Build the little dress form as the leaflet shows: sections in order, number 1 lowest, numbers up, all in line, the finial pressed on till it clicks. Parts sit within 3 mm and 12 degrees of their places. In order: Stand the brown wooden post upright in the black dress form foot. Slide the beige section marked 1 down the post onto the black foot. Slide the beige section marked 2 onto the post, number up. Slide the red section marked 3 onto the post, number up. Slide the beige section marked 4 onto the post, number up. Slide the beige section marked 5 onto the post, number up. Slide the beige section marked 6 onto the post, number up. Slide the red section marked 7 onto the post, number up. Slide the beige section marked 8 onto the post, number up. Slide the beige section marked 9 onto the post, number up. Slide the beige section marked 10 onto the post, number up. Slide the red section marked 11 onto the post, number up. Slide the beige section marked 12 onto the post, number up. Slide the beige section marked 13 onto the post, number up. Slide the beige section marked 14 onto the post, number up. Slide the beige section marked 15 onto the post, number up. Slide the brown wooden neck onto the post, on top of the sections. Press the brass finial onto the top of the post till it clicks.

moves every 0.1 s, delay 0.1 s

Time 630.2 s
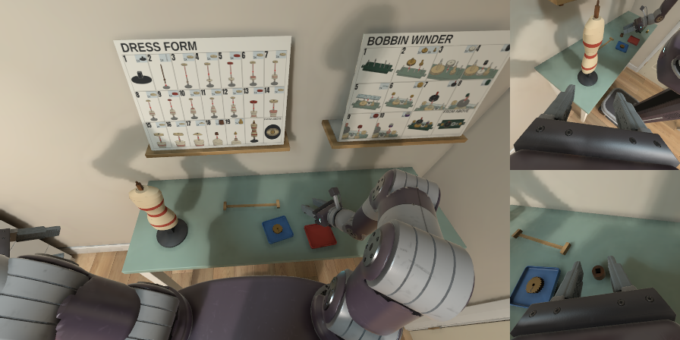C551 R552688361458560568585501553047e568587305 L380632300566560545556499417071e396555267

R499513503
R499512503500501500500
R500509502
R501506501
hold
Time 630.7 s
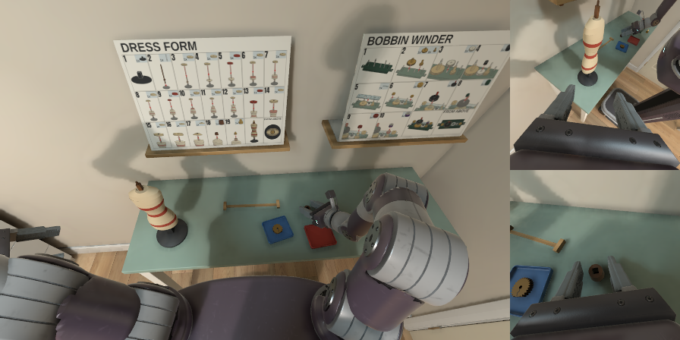C551 R551694363458560568585500552047e568593307 L380632300566560545556499417071e396555267

hold
hold
R500499500500500500496
hold
R501500499500500500496
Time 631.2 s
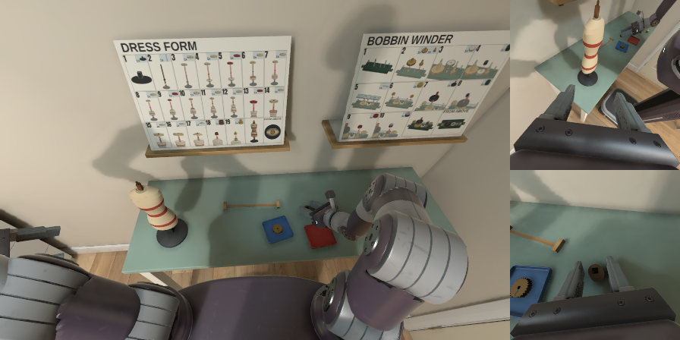C551 R551694363458560568585500552043e567593307 L380632300566560545556499417071e396555267

R501500499
R501499500500500500496
R501499500
R500500499500500500496
hold
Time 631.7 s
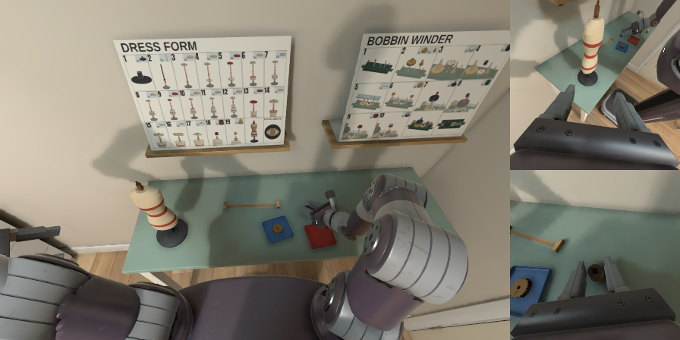C551 R551694363459560568585500552031e567593307 L380632300566560545556499417071e396555267

R501499500500500500496
R501499500
R501500499500500500496
hold
hold
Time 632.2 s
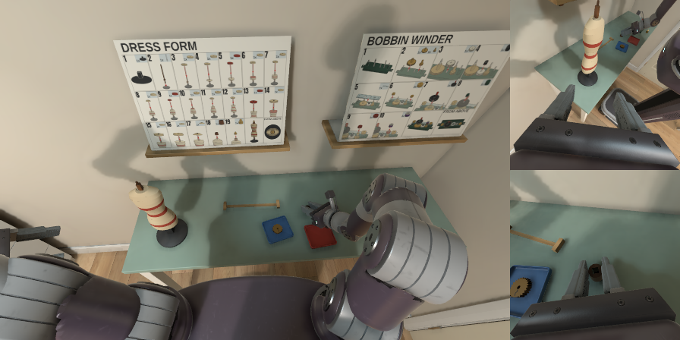C551 R551694363459560568585500552026e567593307 L380632300566560545556499417071e396555267

hold
R500495500
R499489499
R495481498500498500500
R488473497501496500506
R477467496500494501500
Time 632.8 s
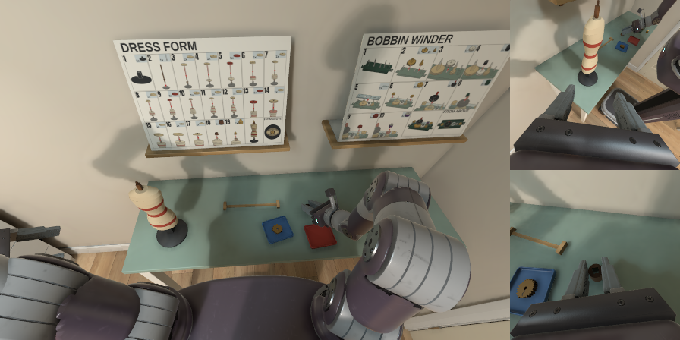C551 R550689362458561568585500553026e566588305 L380632300566560544556499417071e395555267

R466466494500491501500
R458469492500488501500
R454473491500487501500
R452475491500487501500
R452475490500487501500
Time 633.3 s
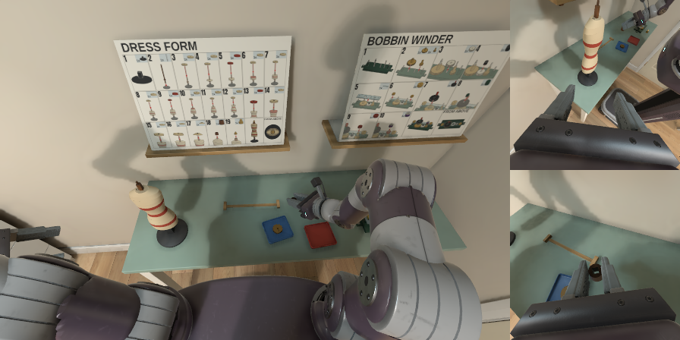C551 R528671359447561559574499568026e553571300 L380632300566560545556499417071e396555267

R453473490500487501500
R454470490500487501500
R454469491500487501500e482477495 Le500500501
R455469491500487501500e483477498 Le501500500
R455469491500487501500e484478498 Le500501500
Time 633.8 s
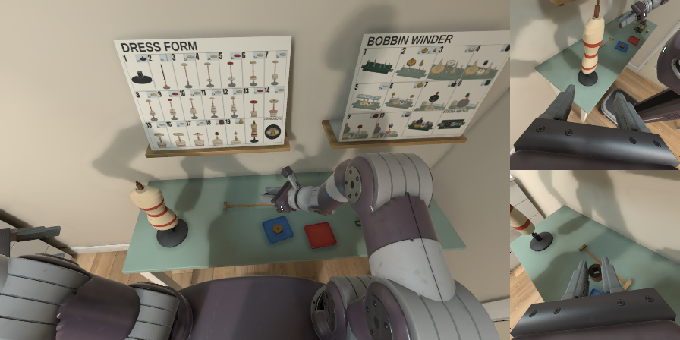C551 R502656354435561545556499583026e542559295 L380633300566560545556499417071e396555267

R455469490500487501500e485480496 Le500502500
R455469490500487501500
R455469490500487501500
R455468491500487501500
R455469491500488501500
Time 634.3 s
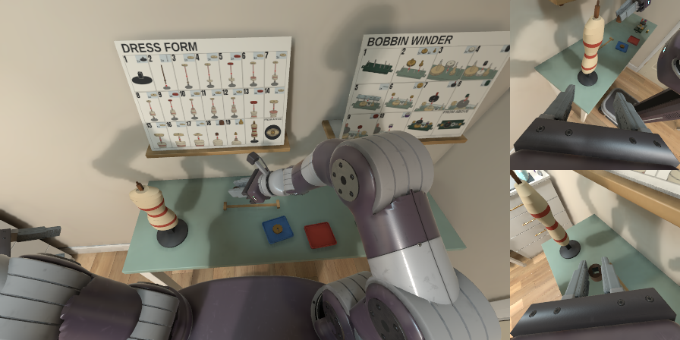C551 R477639348426561529536499593026e534550291 L381633300566560545556499417071e396556267

R455469490500488501500
R456469490500487501500
R456468491500487501500
R456468491500488501500
R456469490500488501500
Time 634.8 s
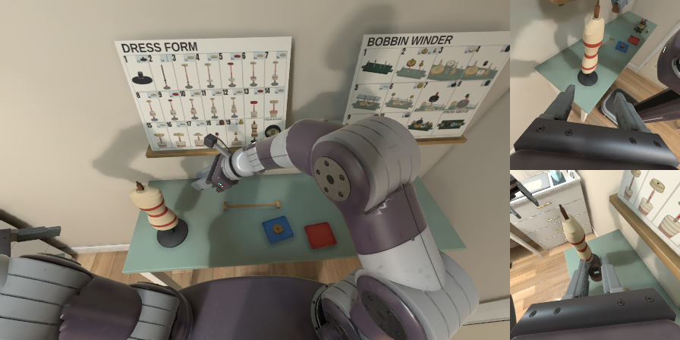C551 R452623343421561511513500599026e526546291 L381633300566560545556499417071e396555267

R456469490500488501500
R456471490500489501500
R457476491500491501500
R461484492500494501500
R467494493500497501500
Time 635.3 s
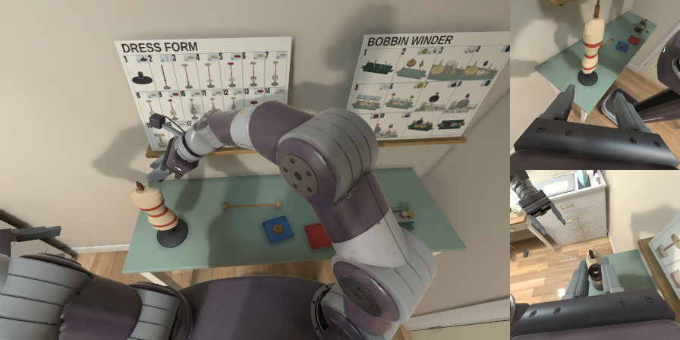C551 R428609338421561495494500600026e516547294 L381633300566560545556499417071e397555267

R477502495
R487506497
R495505499
R500503500
hold
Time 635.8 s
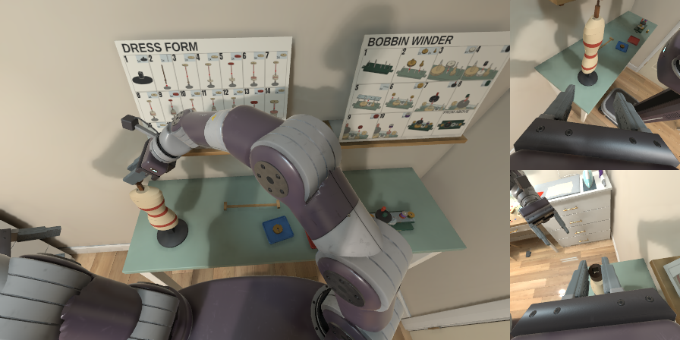C551 R419610337421561494492500600026e511550296 L381633300566560545556499417071e397555267

hold
R501499499
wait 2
R500500498
R499502497
R500503498
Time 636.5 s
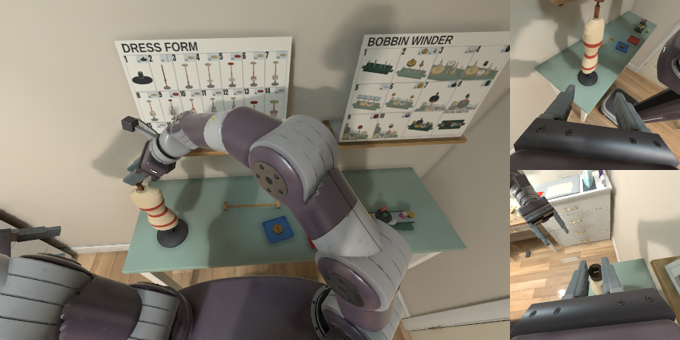C551 R418611336421561494493500600026e511551296 L381633300566560545556499417071e397555267

R501504499
R501503499
R501502499
hold
hold
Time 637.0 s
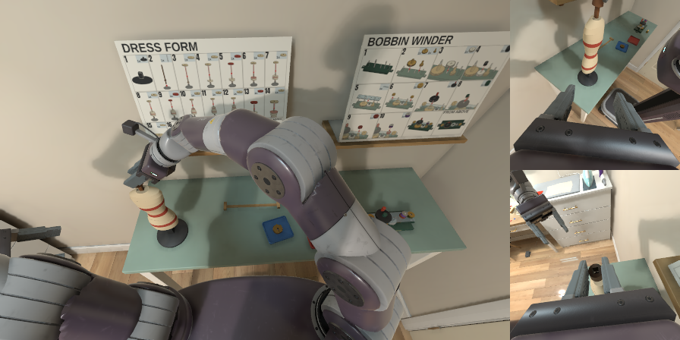C551 R418613336421561494493500600026e511551296 L381633300566560545556499417071e397555267

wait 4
R502499499
hold
hold
hold
R501499500500499501500
R501500499
R501501499
R501501499
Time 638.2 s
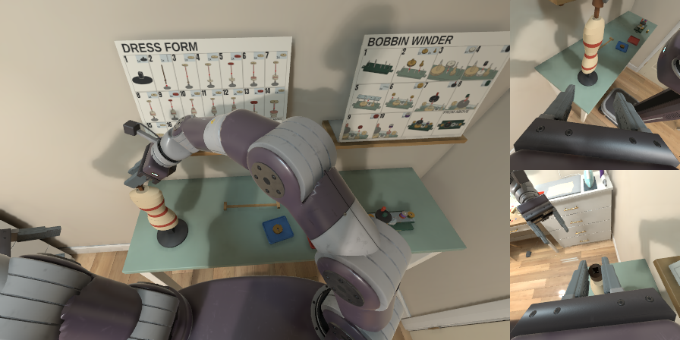C551 R418613336420560493492500600026e511551296 L381633300566560545556499417071e397555267

R501501499
R501502499
R502502499
R502501499
R501500500
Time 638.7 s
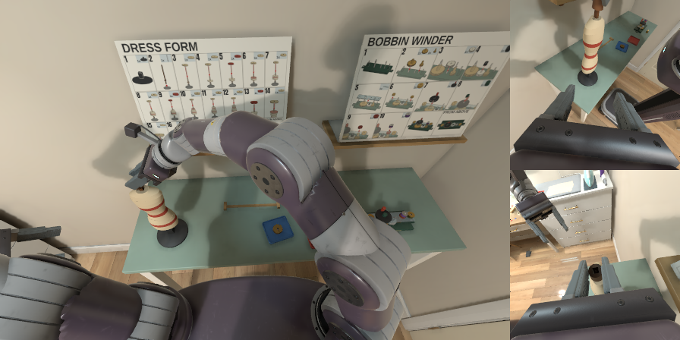C551 R418615336420560493492500600026e510552297 L381633300566560545556499417071e397555267

hold
hold
hold
hold
R502503499
R502507499
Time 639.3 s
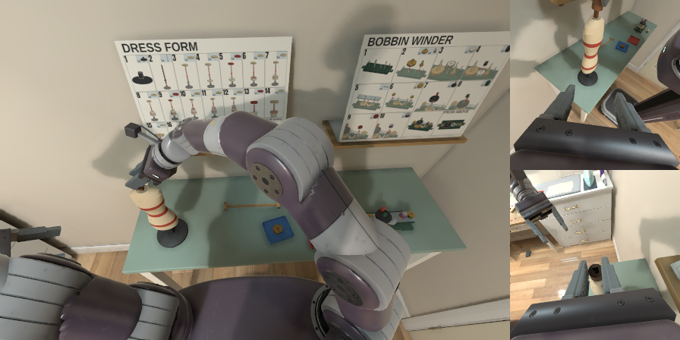C551 R418615336420560493492500600026e510552297 L381633300566560545556499417071e397555267

R501510499
R501511499
R501508499
R501504499
hold
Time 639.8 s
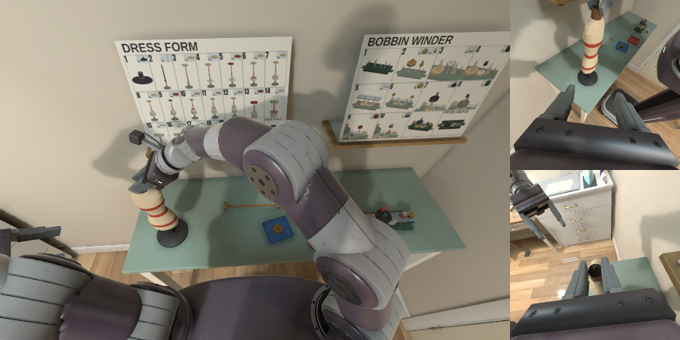C551 R418620336420560494492500600026e509554298 L381633300566560545556499417071e397555267

hold
R501499500500500500500
hold
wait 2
R501499499500500500519
hold
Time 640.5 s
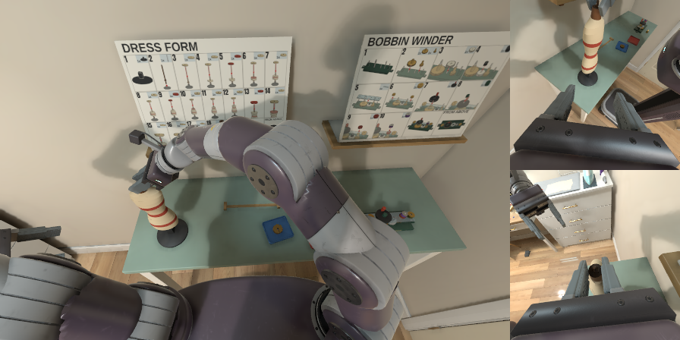C551 R418620336420560494492500600026e509554298 L381633300566560545556499417071e397555267

hold
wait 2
R502499499
hold
hold
R504500499
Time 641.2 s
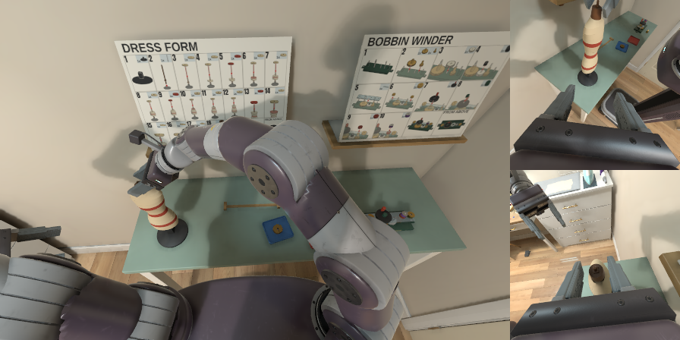C551 R418620336420560494492500600045e509554298 L381633300566560545556499417071e397555267

R509499500
R515496501
R521494500
R527495500499501499500
R533498500
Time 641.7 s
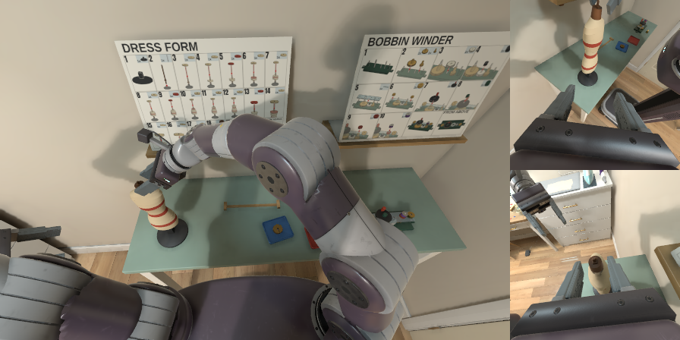C551 R425618337420560494492500600045e515550296 L381633300566560544556499417071e397555267

R540504499500503500500
R545510498500504500500
R548515497500505499500
R550517497500506499500
R552519497500506500500
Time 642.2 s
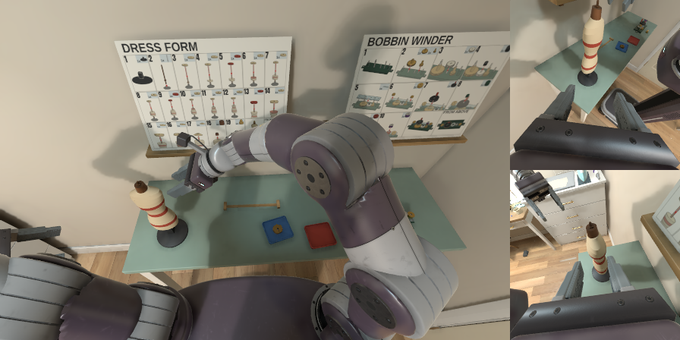C551 R448623336420560500500500600045e527546291 L381633300566560544556499417071e396555267

R552519496500506500500
R551519496499506499500
R551519497499506499500e516498498
R551519497500507499500
R551520497500507499500
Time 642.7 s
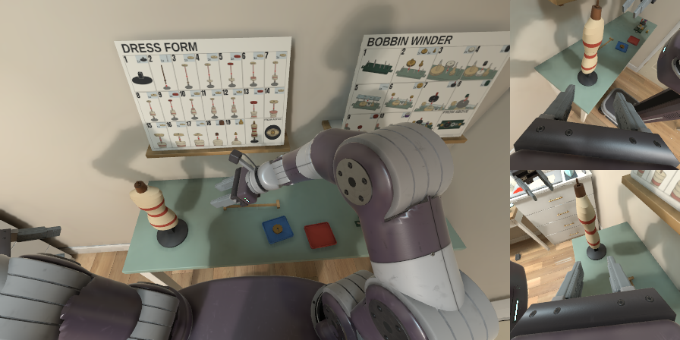C551 R477634335420559510512500599045e538546288 L381633300566560545556499417071e396556267

R551520497500506499500
R551519497500506499500
R551519497499506499500
R551519497499507499500
R551520497500507499500
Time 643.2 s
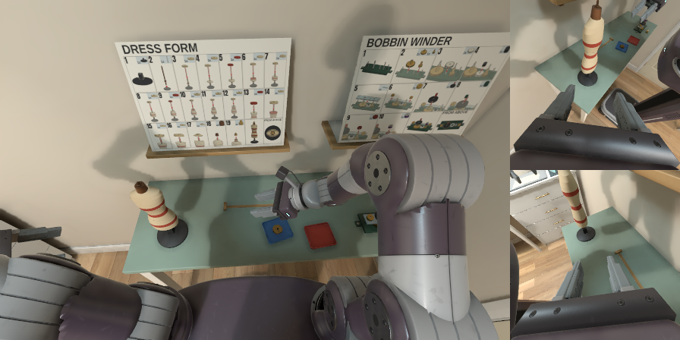C551 R505644334422559520525500597045e549550290 L380633300566560545556499417071e396556267

R551520497500506499500
R552519497499506499500
R552519498499507499500
R551520498500507499500
R551520498500506499500
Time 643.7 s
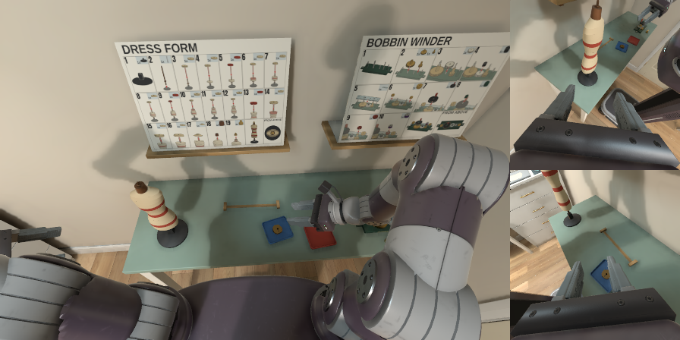C551 R533655332425559530537500593045e566558294 L380633300566560545556499417071e396556267

R552520497500506499500
R552520497499507499500
R552520498499507499500
R552519498500506499500
R552519498500506499500
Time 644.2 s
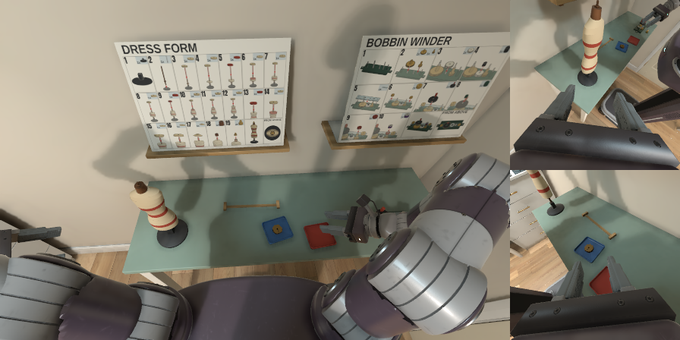C551 R561666330429559538548501588045e585568293 L380633300566560545556499417071e395556267

R552520497499507499500
R552520497499507499500
R552520498500507499500
R552520498500507499500
R552520497500507499500
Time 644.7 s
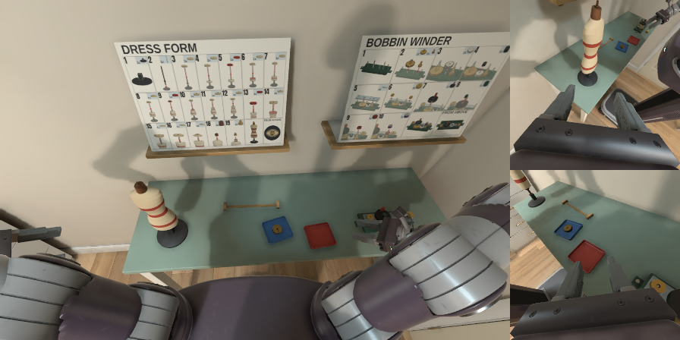C551 R589676329434559547558501581045e601582288 L380633300566560545556499417071e395556267

R553520497500507499500
R552519498500507499500
R546518498499507499500
R539515498499506499500
R529511499500504499500
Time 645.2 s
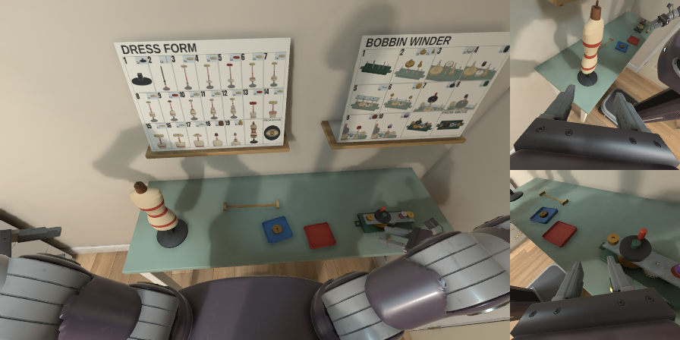C551 R616686327440560554568501574045e612598284 L380633300566560545556499417071e395556267

R518507499500503499500
R509503500
R503501500500501499500
R500500500
hold
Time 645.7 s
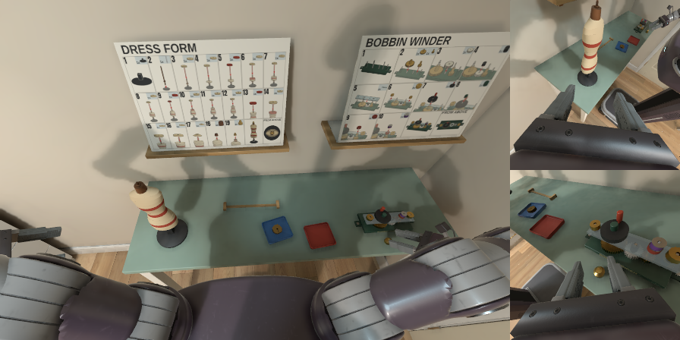C551 R623689327443560556570501571045e614601283 L380633300566560545556499417071e395556267

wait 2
R499500500
hold
R499499500
R499499500
hold
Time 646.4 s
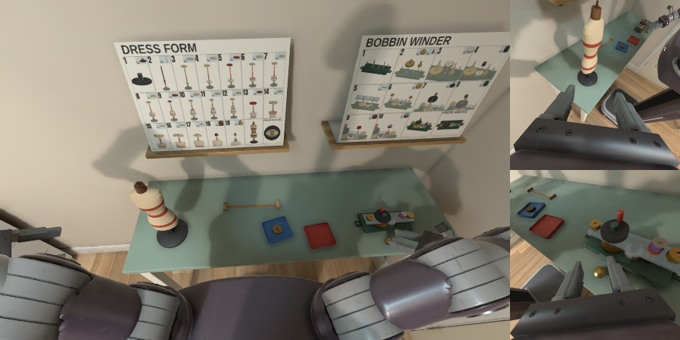C551 R622689327443560556570500571045e614601283 L380633300566560545556499417071e395556267

hold
R501502501500500500497
R501504502
R500508504
R500511504500501499500
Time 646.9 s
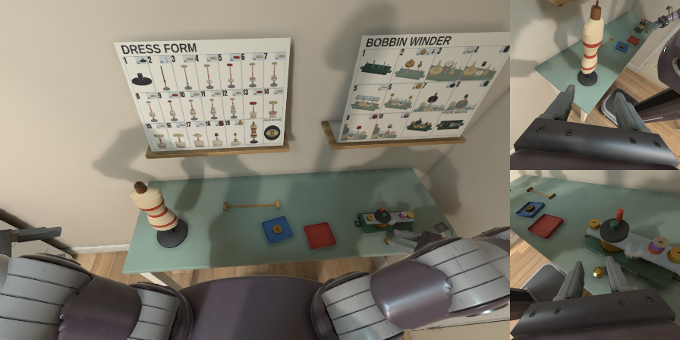C551 R622691328443560556570501571042e614603284 L380633300566560545556499417071e395556267

R498511504
R497511503
R497509502
R499505501
hold
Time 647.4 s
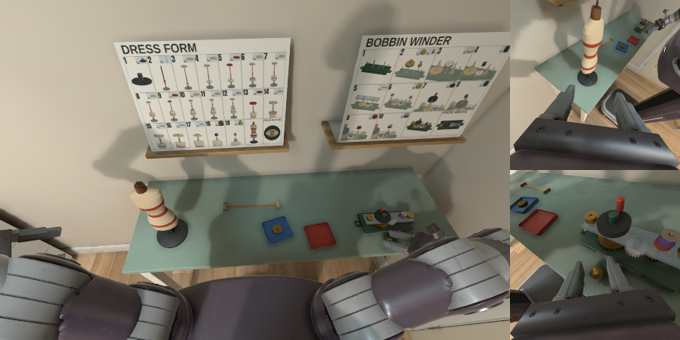C551 R621696330443560556571500571042e614607285 L380633300566560545556499417071e395556267

R500500500
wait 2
R500499500500500500460
R500499500500500500460
R500499500500500500476
hold
